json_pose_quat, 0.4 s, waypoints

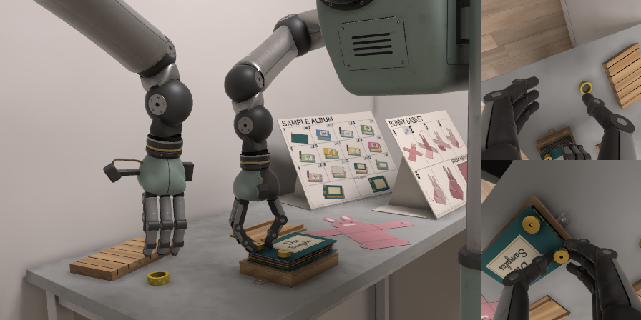R 347 34 68, -1 0 -100, 63 78 0, 25, tips 0 -21 145, 23 15 145, 0 22 147, -23 15 145. L 398 255 127, 22 2 -98, 88 -44 19, 69, tips 0 44 145, 23 -43 147, 0 -43 147, -23 -43 147. Base. Camera -289 830 376, 64 -76 -14, -77 -64 -4
{"right": {"position": [0.347, 0.034, 0.068], "rotation": [0.003, -0.335, -0.942, 0.001], "gripper": 0.025, "thumb": [0.000, -0.021, 0.145], "index": [0.023, 0.015, 0.145], "middle": [0.000, 0.022, 0.147], "ring": [-0.023, 0.015, 0.145]}, "left": {"position": [0.398, 0.255, 0.127], "rotation": [0.052, 0.843, 0.526, 0.099], "gripper": 0.069, "thumb": [0.000, 0.044, 0.145], "index": [0.023, -0.043, 0.147], "middle": [0.000, -0.043, 0.147], "ring": [-0.023, -0.043, 0.147]}, "base": [0.000, 0.000, 0.000]}

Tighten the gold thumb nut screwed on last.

{"right": {"rotation": [0.003, 0.109, -0.994, 0.000], "gripper": 0.031, "thumb": [0.000, -0.026, 0.145], "index": [0.023, 0.022, 0.146], "middle": [0.000, 0.023, 0.147], "ring": [-0.023, 0.022, 0.146]}, "left": {"rotation": [0.052, 0.843, 0.527, 0.097], "gripper": 0.070}, "base": [0.001, 0.000, 0.000]}
